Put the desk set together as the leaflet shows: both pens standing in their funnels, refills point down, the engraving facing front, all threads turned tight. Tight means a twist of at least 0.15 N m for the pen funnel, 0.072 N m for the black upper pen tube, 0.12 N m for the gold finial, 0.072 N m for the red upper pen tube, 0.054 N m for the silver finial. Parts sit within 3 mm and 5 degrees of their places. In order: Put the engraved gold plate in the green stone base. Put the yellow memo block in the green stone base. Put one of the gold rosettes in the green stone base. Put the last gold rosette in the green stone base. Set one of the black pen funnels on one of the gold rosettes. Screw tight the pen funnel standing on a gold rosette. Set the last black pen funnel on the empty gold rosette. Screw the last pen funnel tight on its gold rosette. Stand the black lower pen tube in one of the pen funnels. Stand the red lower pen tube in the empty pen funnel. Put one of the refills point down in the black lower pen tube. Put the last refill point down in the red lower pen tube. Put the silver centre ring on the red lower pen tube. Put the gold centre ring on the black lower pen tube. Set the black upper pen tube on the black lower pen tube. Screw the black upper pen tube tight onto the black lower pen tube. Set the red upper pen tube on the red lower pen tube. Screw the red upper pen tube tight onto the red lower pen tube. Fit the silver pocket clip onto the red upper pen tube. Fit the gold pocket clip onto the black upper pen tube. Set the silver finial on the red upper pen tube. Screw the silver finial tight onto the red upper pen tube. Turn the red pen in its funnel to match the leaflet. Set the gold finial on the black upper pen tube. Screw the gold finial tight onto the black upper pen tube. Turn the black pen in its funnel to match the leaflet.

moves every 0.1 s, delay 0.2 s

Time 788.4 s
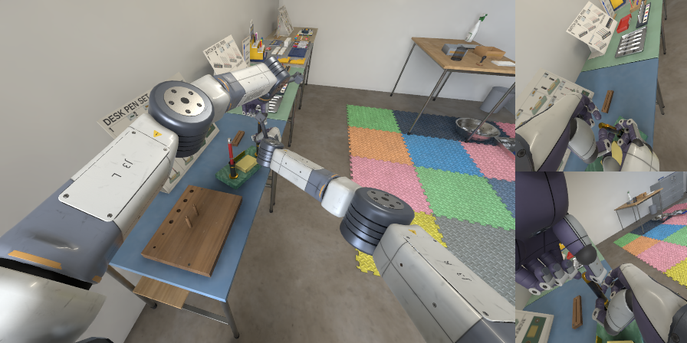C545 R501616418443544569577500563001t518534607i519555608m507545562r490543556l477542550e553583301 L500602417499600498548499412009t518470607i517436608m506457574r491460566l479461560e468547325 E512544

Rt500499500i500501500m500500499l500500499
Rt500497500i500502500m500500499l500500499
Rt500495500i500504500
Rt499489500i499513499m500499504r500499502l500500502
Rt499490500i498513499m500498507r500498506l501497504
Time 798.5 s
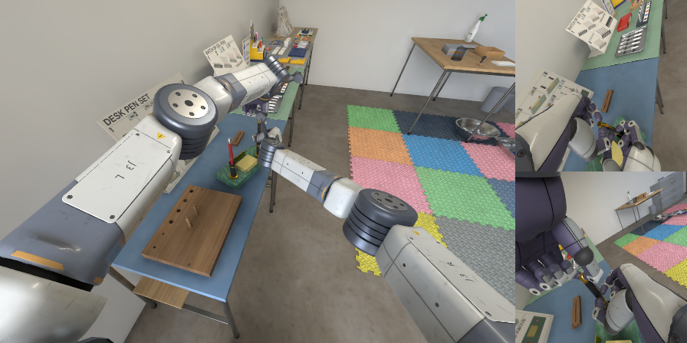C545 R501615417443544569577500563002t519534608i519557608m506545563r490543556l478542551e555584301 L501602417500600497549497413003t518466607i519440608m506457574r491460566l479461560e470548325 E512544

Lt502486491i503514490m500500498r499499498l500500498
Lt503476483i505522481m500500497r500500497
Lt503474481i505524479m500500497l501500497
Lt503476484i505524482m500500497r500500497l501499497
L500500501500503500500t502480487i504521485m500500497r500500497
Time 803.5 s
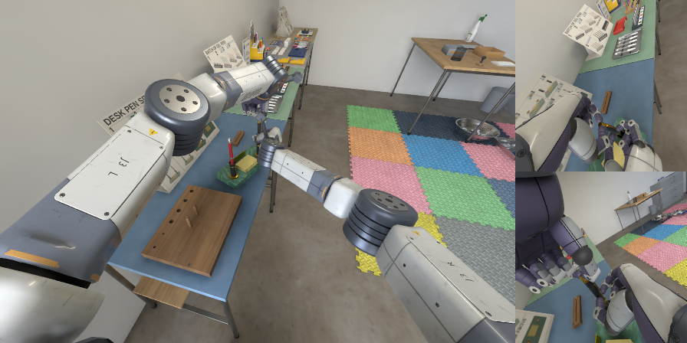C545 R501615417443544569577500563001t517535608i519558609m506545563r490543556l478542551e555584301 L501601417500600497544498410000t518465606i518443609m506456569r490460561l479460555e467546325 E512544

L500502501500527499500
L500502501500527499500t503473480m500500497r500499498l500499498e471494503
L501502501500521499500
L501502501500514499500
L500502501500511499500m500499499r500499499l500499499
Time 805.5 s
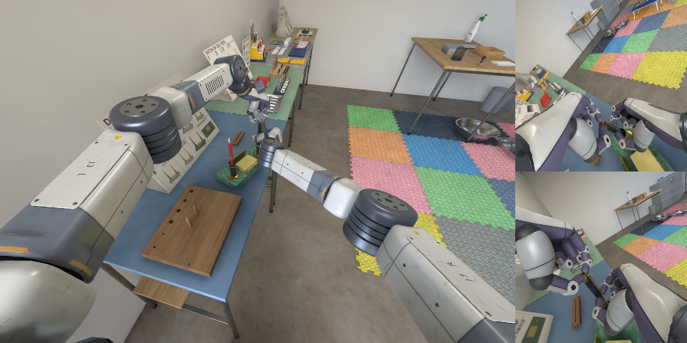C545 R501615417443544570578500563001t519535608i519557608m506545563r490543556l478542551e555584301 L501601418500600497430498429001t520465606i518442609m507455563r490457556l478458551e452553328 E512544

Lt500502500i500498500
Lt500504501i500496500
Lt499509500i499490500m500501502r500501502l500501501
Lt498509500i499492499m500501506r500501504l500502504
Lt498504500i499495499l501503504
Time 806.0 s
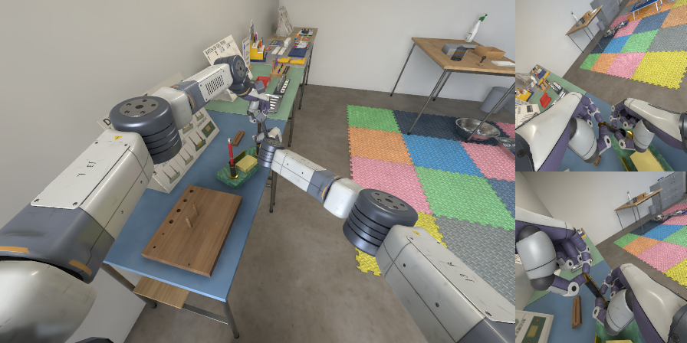C545 R501615417443544569577500563001t518535608i519557608m506545563r490543556l478542551e555584301 L501601417500600497430498429003t520466606i518441609m507455563r490457556l478458551e452554328 E512544

Lt499499500i500500499m500500506r500501506l501502505
Lt499498500m500500506l501500503
Lr500501505l500500503
Ll500500503
Ll500500502
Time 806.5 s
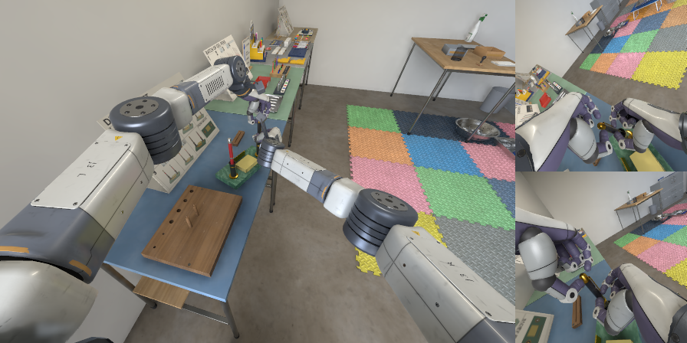C545 R501615417443544569577500563001t518535608i519557609m506545563r490543556l478542551e555584301 L501602417500600497430498429012t518472606i517434608m507457572r490459563l478461557e452554328 E512544

Lr500500501l501500502
hold
Lt500498499i500502499
Lt500493498i501506498m500500499r500500498l500500498
L500500500500499500500t500497499i500503499m500500501r501500500l500500499
Lt501492497i501507497m500500498r500500498l500500498
L500500500500499500500t500502501i500498501m500500501r500500501l500500501
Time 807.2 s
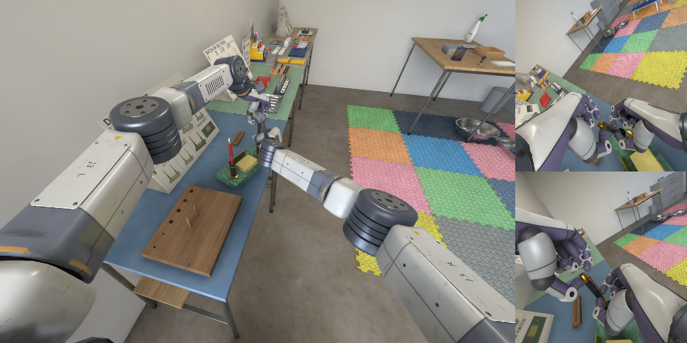C545 R501615417443544569577500563001t518535608i519557609m506545563r490543556l478542551e555584301 L501602417500600497430498429009t517470606i518436607m507457574r490460566l479461559e452554328 E512544

hold
L500500501500492501500t499504502
L500501501500479501500t500502501r500500501e486486500
L500501500500469501500
L499501499500464501500
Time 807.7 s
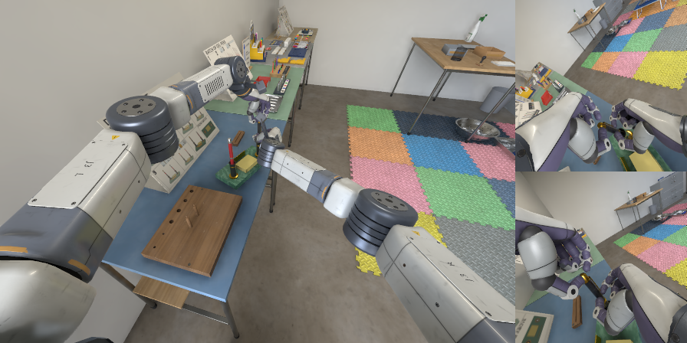C545 R501615417443544569577500563001t518535608i519557609m506545563r490543556l478542551e555584301 L501601417499600497434498425007t517469606i518437607m507457574r490460566l478461559e450553328 E512544

L500500499500460501500
L500500500500457501500
L501500500500457501500
L500500500500457501500
L500500500500462501500
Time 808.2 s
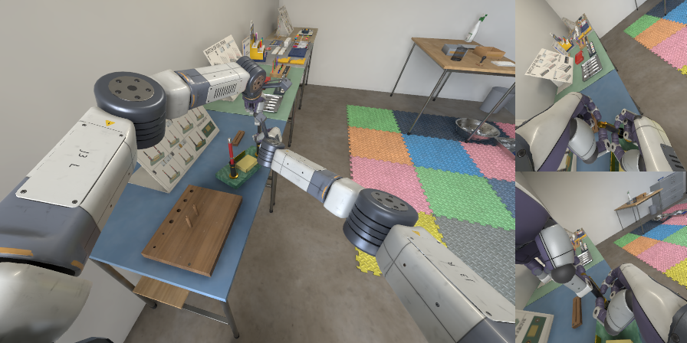C545 R501615417443544569577500563001t518535608i519557609m506545563r490543556l478542551e555584301 L501601417500600497504497400008t518470606i518436607m507457574r490460566l478461559e455544327 E512544

L501501499500478501500
hold
hold
hold
hold
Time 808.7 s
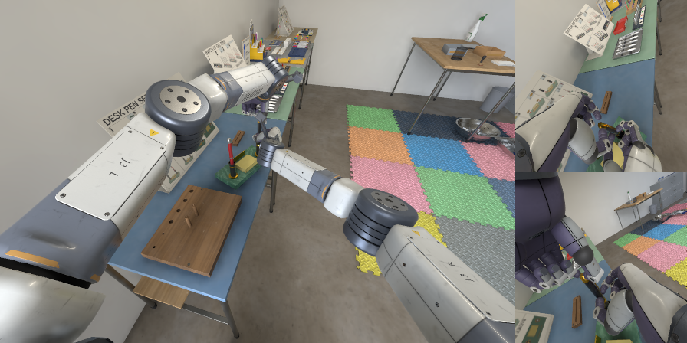C545 R501615417443544569577500563001t518535608i519557609m506545563r490543556l478542551e555584301 L500601417500600498545498411008t518470606i518436607m507457574r490460566l478461559e467547325 E512544

hold
hold
hold
hold
hold
hold
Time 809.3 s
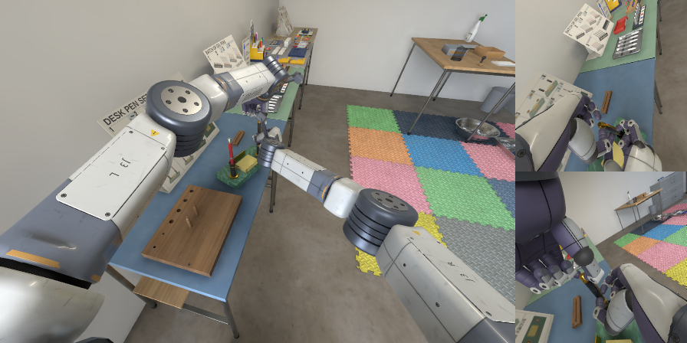C545 R501615417443544569577500563001t518535608i519557609m506545563r490543556l478542551e555584301 L501601417500600497545498411008t518470606i518436607m507457574r490460566l478461559e467547325 E512544

hold
L500500501499499500500t500495500i500504500
hold
L501501501i500504500
Lt500501500i500504500
Lt500503500i500504501
Li500505501
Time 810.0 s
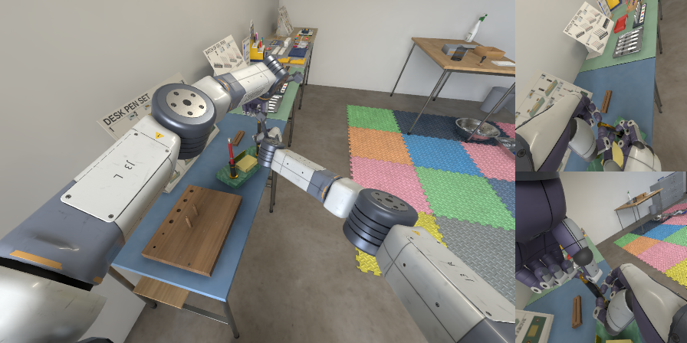C545 R501615417443544569577500563001t518535608i519557609m506545563r490543556l478542551e555584301 L501601417500600496546497411003t517467607i518441608m507457574r490460566l478461559e469548325 E512544

Lt501495498i501504498
Lt502483491i503513490m500500497r500500497l501500498
Lt503474483i505521482
Lt504473481i506523480m500500497r500500497l501499497
Lt504473482i506524480m500500497r500500497l501499497
Lt503477486i505522484m500500497r500500497
L500501501500505500500t502481489i504519487m500500497r500500497l500500498
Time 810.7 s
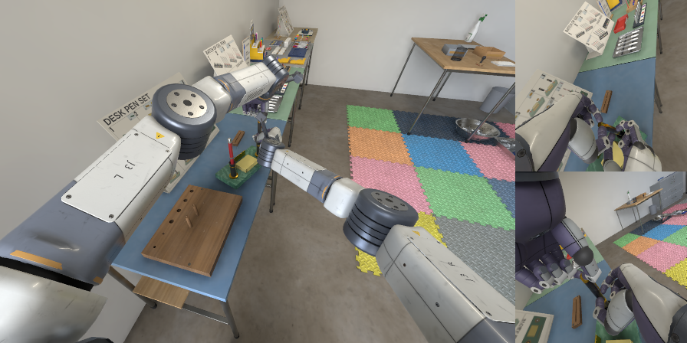C545 R501615417443544569577500563001t518535608i519557609m506545563r490543556l478542551e555584301 L501601417500600496546497411001t518465606i519443608m507457571r490460563l479460557e469548325 E512544

L500501501500514499500t502483489i504518487m500500497r500500497l500500498e477488505
L499501501500520499500t503480487i505520485m500500497l500500498
L499501501500522499500t502477484i505522482m500500497r500499497l500499498
L501501501500523499500t502475482i506524480m500500497l500499498
L501501501500523499500t501477484i506522482
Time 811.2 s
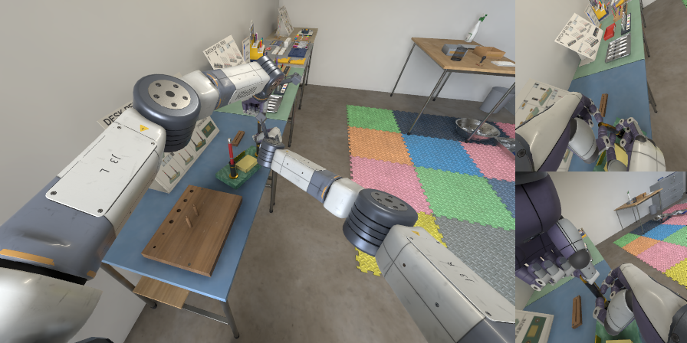C545 R501615417443544569577500563001t518535608i519557609m506545563r490543556l478542551e555584301 L501601417500600497526497403000t519465606i518443609m507457566r490460559l479460553e458544327 E512544

L501501501500518499500t501475482i506524480m500499498r500499499l500499499
L501501501500509499500t500473479i507526477l500499499
Lt499475482i506524480m500499499r499499499
Lt500473479i507526477r499499499
hold
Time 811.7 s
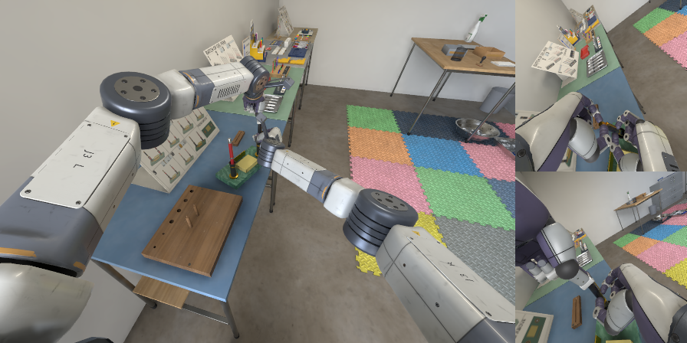C545 R502615417443544570578500563001t518535608i519557609m506545563r490543556l478542551e555584301 L501601417500600497497497400000t522465606i518443609m507456563r490459557l478458551e452544327 E512544

L501501501500505500500t499473479r500499499
L501501501500514499500
L501501501500521499500
L501501501500523499500
L501501501500524499500
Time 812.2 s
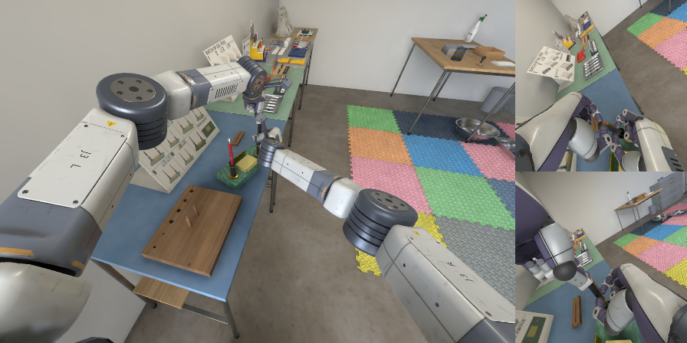C545 R501615417443544570578500563001t518535608i519557608m506545563r490543556l478542551e555584301 L501601417500600497483497401000t522464606i518443609m507455563r490457556l478458551e448546328 E512544

L501501501500524499500
L501501500500518499500
L501501500500509500500
hold
hold
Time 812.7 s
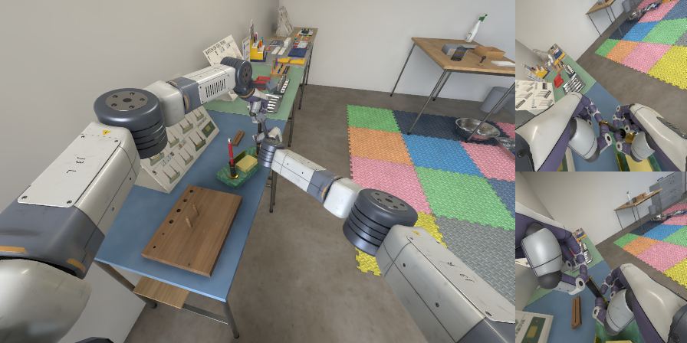C545 R502615417443544570578500563001t519535608i519557608m506545563r490543556l478542551e555584301 L501601418500600497448497415000t523464606i518443609m507455563r490457556l478458551e447551328 E512544

Lt497479486i505522483
Lt499492496i502509496
Lt500501500i500499500
Lt500503500i499497500
Lt500505501i499494500
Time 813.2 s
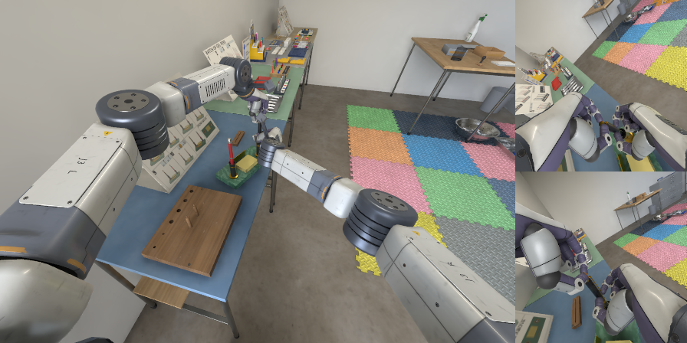C545 R501615417443544570578500563001t519535608i519557608m506545563r490543556l478542551e555584301 L501601418500600497448497415001t523465607i519443609m507455563r490457556l478458551e447551328 E512544

Lt498509500i499490499m500501505r500500503l500502504
Lt496507500i499493499m500502507r500501503l500501503
Lt496503499i500497499m500502508r500502507l501502506
Lm499500506r500501503l500500503
Lt498499500m499499504l500500503
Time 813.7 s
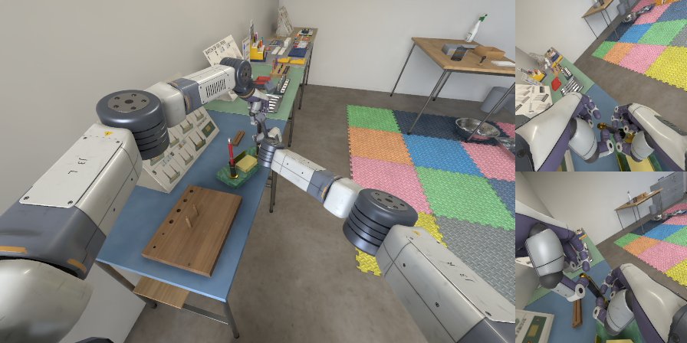C545 R501615417443544569577500563001t518535608i519557609m506545563r490543556l478542551e555584301 L501602418500600497447497415013t519473607i517433608m507457569r490459559l478459554e447551328 E512544

Lm500499503r500500502l500500502
hold
hold
Lr500500502l501500501
Lr500500502
Rt501525477i505475482 Lr500500502
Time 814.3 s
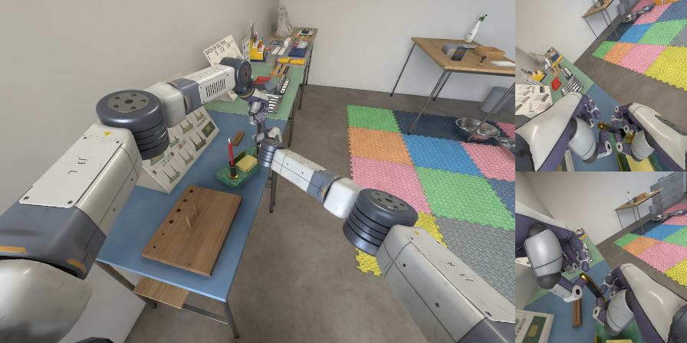C545 R501615417443544569577500563001t518535608i519557609m506545563r490543556l478542551e555584301 L501602418500600497447497415012t517472607i518434608m507457574r490459564l478460558e447551328 E512544

Rt500522481i504479486 Ll500501501
Rt499518485i503483489 Lr500501501
Rt499516487i503484490
Rt499514489i503485491
Rt499513491i502486491
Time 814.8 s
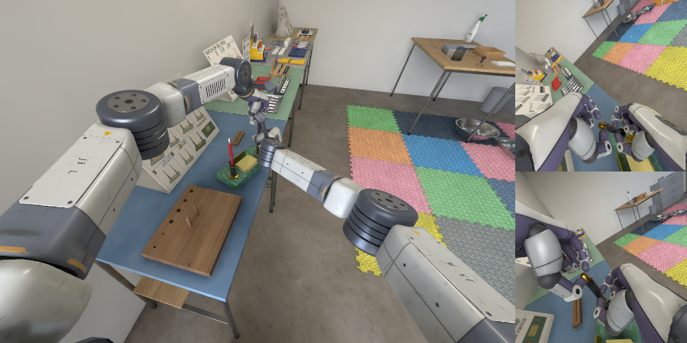C545 R501615417443544569577500563001t516536607i519558610m506545563r490543556l478542551e555584301 L501601418500600497447497415012t517472607i518434608m507457574r490460566l478461560e447551328 E512544

Rt500512492
Rt500511493i502487492
Rt500510494i499489493
hold
Rt501510495i503488492
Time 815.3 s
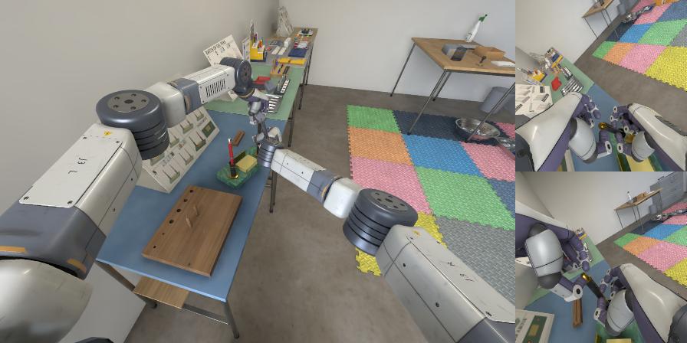C545 R501615417443544569577501563001t515535605i518558610m506545563r490543556l478542551e555584301 L501602418500600497447497415012t517472607i518434608m507457574r490460566l478461560e447551328 E512544

Rt502517490i504481487m500499501r500499501l500500501 Lt500498499i500502499
Rt505525482i506474478 Lt501492497i501507497m500500498r500499498l501500498
Rt505527480i505473476 L500501500500499500500t500496499i500503499m499500500r500499500l501500500
Rt505528479i506472475r499500499 Lt501491497i501508497m500500498r500499498l500499498e499497500
Rt505528480m500501499l500500499 Lt500501501i500500501m500500501r500500501l500500501
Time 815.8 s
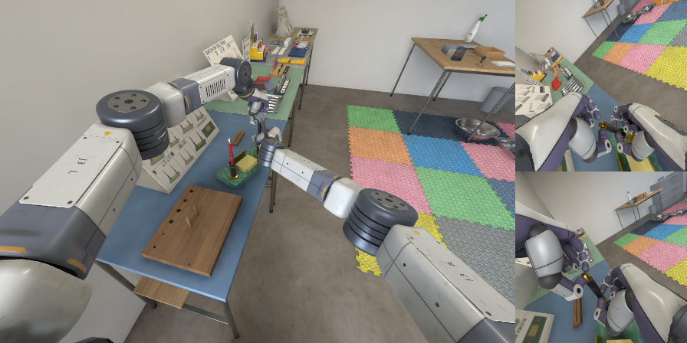C545 R501615417443544569577500563001t515535605i519558610m506544564r490542557l478542552e555584301 L501602418500600497448497415005t518467605i518439606m506457573r490460565l479461559e447551328 E512544

Rr500501499 L500500500t500503502i500498502m500500501
Ri507471474 L500500500501491500500t499505502i499495503
L500501500501476501500
L499500500500464501500t500501500e509479498
L500500500500458501500
